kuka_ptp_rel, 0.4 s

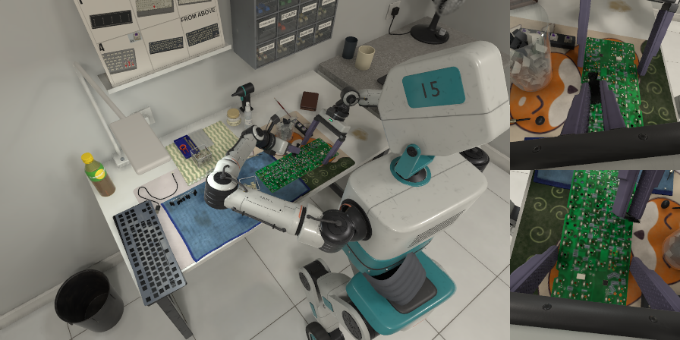R joints 84 35 -87 93 -74 66 -44, 472 -26 16, -7 51 -86, 99 13 0, 119. L joints 99 45 -112 95 139 -44 -43, 498 58 46, 3 -74 -67, -92 -28 26, 16. Torso joints 195. Base. Camera -220 591 1021, 56 -28 -78, -46 -89 -1

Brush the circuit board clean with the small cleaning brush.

R: GRIP(113.1)
L: PTP_REL {A1 3.26, A2 1.87, A3 -3.15, A4 7.46, A5 -7.31, A6 6.92, A7 3.11}
L: GRIP(8.2)
